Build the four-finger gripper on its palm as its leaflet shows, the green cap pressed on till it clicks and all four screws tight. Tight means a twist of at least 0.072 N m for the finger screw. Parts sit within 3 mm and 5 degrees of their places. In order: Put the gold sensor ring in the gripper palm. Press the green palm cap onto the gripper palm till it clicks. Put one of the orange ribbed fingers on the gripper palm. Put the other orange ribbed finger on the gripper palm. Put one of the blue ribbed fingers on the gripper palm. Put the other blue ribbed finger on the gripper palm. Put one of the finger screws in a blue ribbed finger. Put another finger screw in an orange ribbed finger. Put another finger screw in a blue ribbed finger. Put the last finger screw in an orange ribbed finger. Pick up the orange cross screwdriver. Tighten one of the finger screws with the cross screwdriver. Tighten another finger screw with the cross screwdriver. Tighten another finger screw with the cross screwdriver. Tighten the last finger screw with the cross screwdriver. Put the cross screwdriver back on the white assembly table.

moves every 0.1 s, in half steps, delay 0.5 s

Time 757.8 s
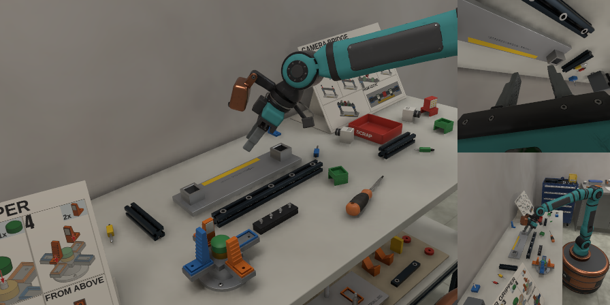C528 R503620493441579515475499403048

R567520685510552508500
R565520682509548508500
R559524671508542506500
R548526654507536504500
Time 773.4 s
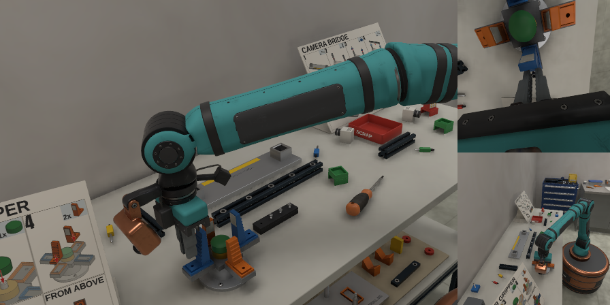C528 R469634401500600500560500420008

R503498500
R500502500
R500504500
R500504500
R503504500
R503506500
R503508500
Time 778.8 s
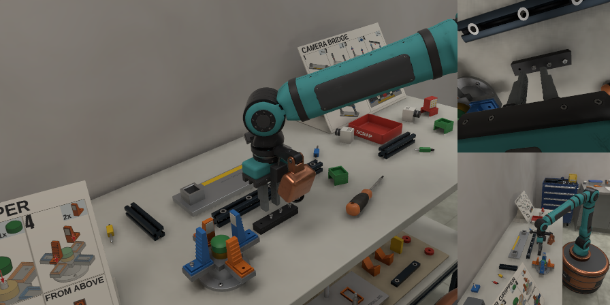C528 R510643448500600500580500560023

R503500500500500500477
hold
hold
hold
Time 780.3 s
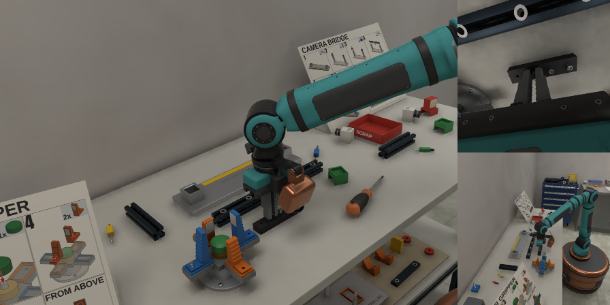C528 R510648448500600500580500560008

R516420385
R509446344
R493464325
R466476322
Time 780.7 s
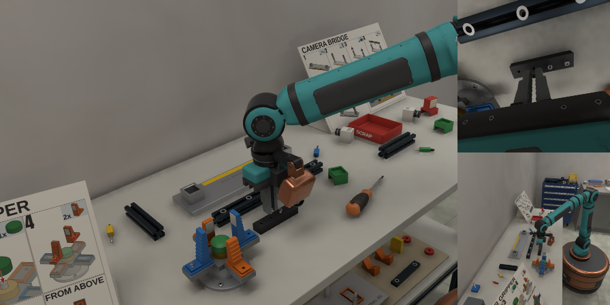C528 R510641447500600500580500560008

R441484328
R422494344
R415508367
R426528412
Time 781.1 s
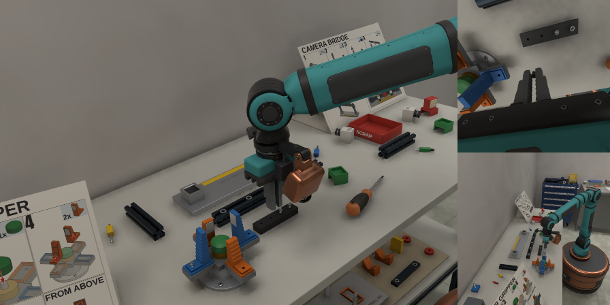C528 R511631428500600501580499560008

R444542455
R467538488
R484522498
hold
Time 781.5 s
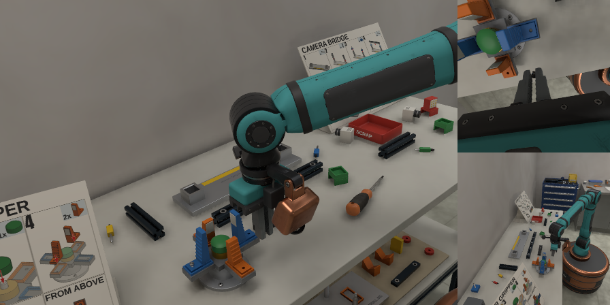C528 R501629403501600501580499560008

hold
hold
hold
hold
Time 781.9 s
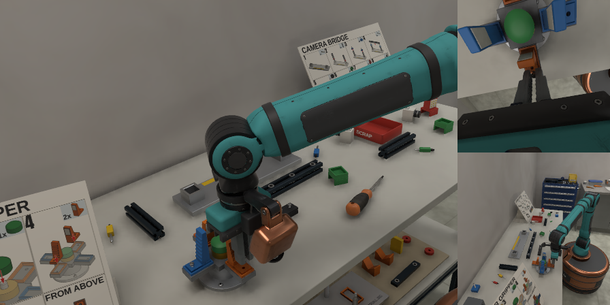C528 R494635398500600500580500560008

R503500500
R503502500
R503504500
R503504500
R503506500
R503506500
R503508500
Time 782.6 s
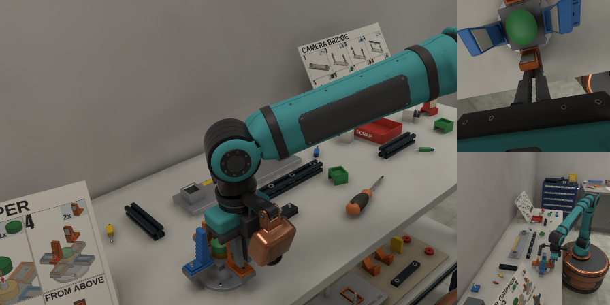C528 R493636398500600500580500560008

R503508500
R503508500
R503508500
R503506500
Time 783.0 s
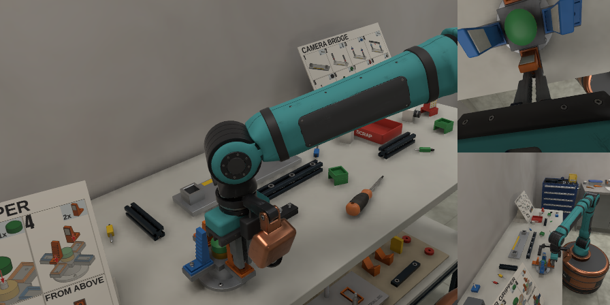C528 R494637398500600500580500560008

hold
hold
R503496500
hold
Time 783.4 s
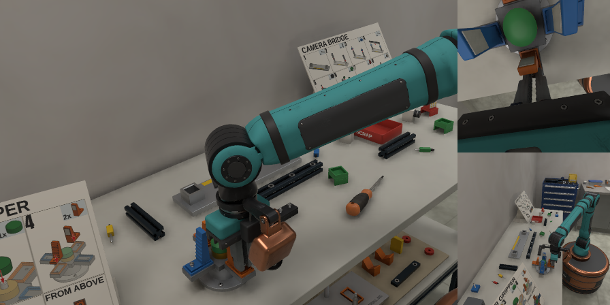C528 R494638398500600500580500560008

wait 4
R503496500500500500512
hold
hold
R501498498
hold
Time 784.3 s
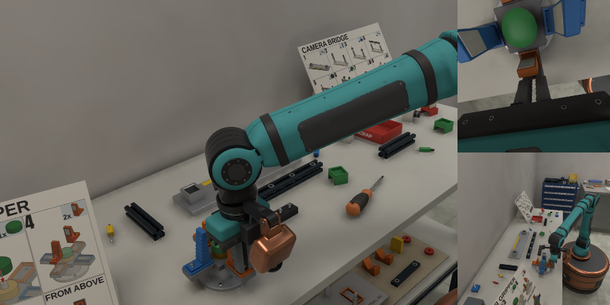C528 R493639398500600500580500560008

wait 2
R504488498
R505478496
R508466493
R511458496500500500503
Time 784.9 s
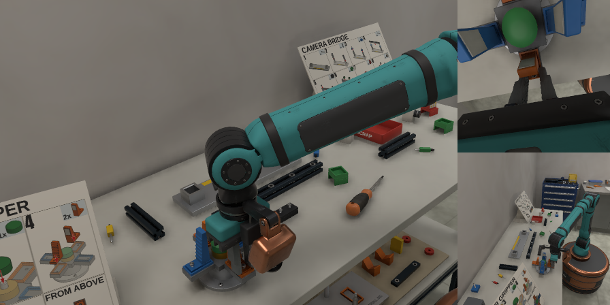C528 R493639398500600500580500560020

R526450509
R543448532
R570460570
R589480602
R593498622502506501500
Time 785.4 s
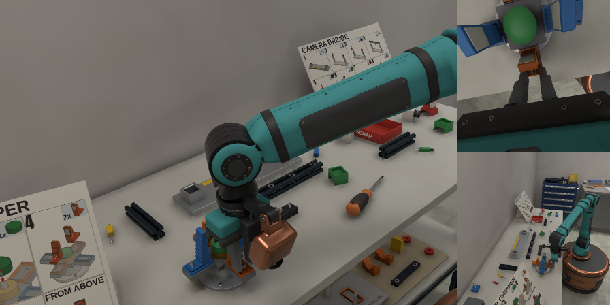C528 R494636397500600500580500560023

R586506625502516501500
R564508602500540500500
R542506572500566500500
R525504547500584500500
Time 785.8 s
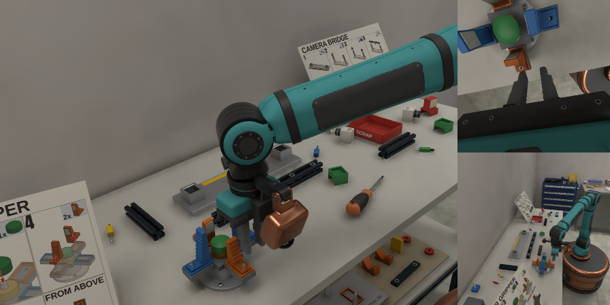C528 R502629405500600500580500560023

R516504533501592498500
R513502528500594500500
R511500523500592500500
R508498521500594500500
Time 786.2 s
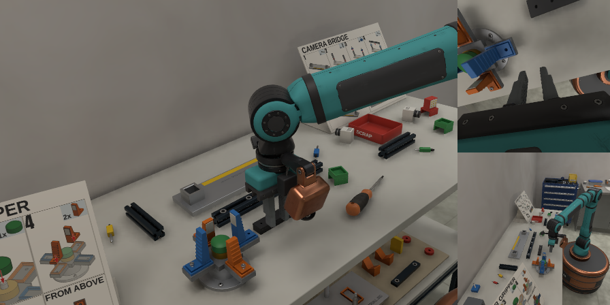C528 R513631422500600499589501546023

R508498522500594500500
R507500521500594500500
R508500521500594500500
R506500519501594502500
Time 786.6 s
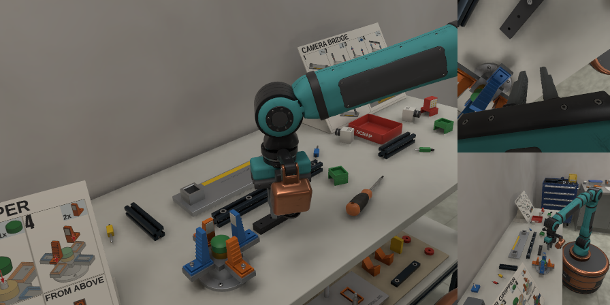C528 R515632427500600500600500498023

R505500520501594502500
R505500519501592502500
R506500520500590500500
R505500519500592500500
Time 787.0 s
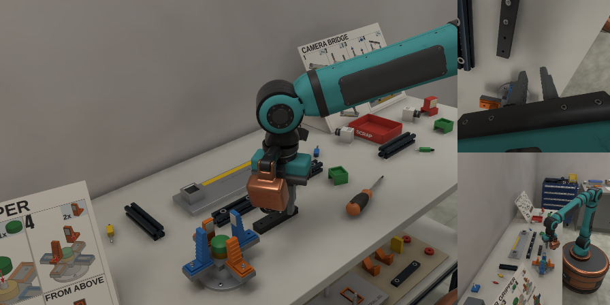C528 R516632430500600499587500450023

R505500519500594500500
R504500520500594500500
R503498518500594500500
R503498519500594500500
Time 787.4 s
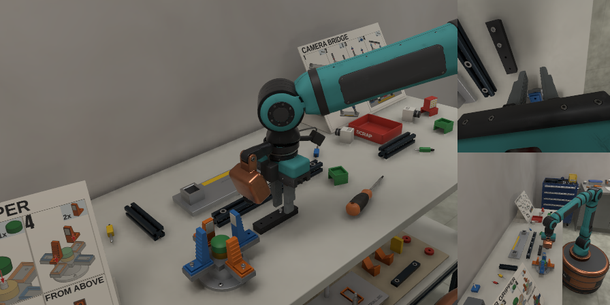C528 R516632433499600500552500415023

R503500518500596500500
R502500520500596500500
R502500518500594500500
R502500518500594500500
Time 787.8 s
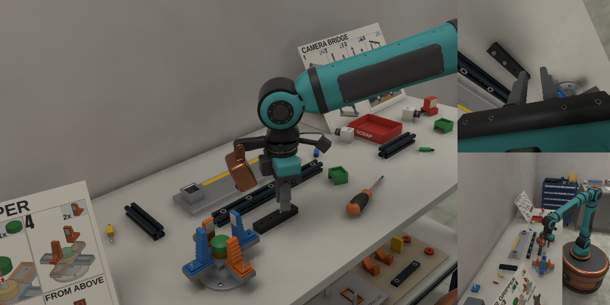C528 R517633436500600500504500400023

R503500519500594500500
R504500519500592500500
R502500520500590500500
R501500520500592500500
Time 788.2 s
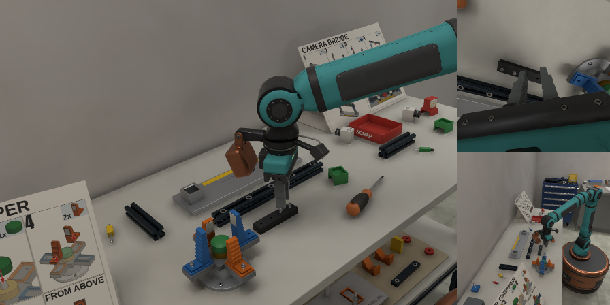C528 R517633439500600499454499411023

R501502520500596500500
R501502521500596500500
R501502520500594500500
R502502521500590500500
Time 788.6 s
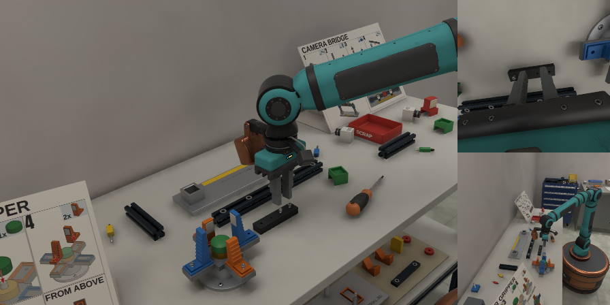C528 R517633442499600499417499444023

R502502522500590500500
R503504524500592500500
R502506524500594498500
R502510522499596498500
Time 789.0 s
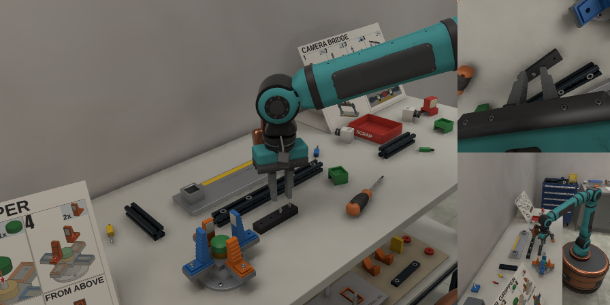C528 R516634446499600499400499491023

R501514522500592500500
R501526518500576500500
R503532513500558500500
R503528509500536500500
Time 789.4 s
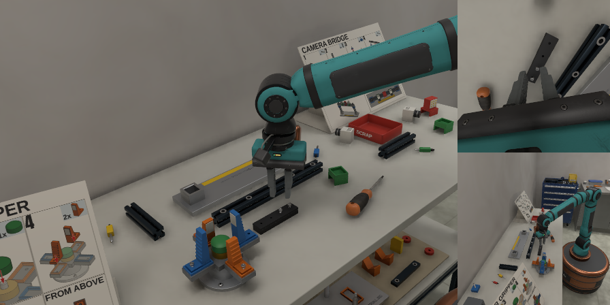C528 R516635449499600500408499540023

hold
hold
hold
hold
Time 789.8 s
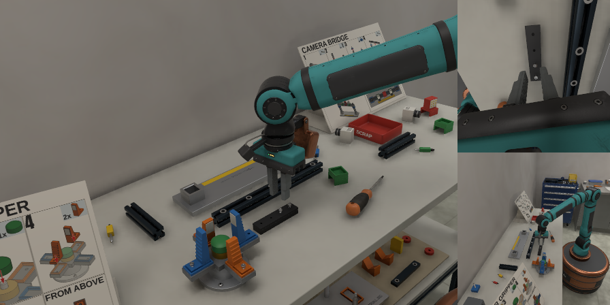C528 R516639452500600500434500575023

hold
R501518498
R502538497
R502546497
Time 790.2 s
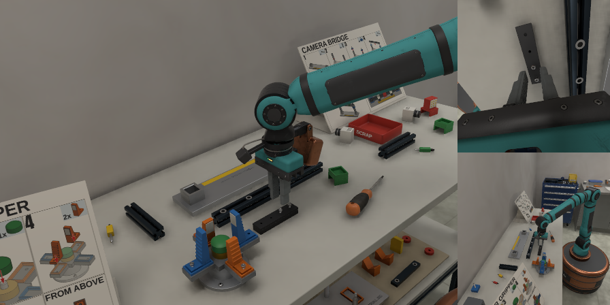C528 R516641453499600500440500580023

R503540500
R503524500
hold
hold
R503500500500500500477
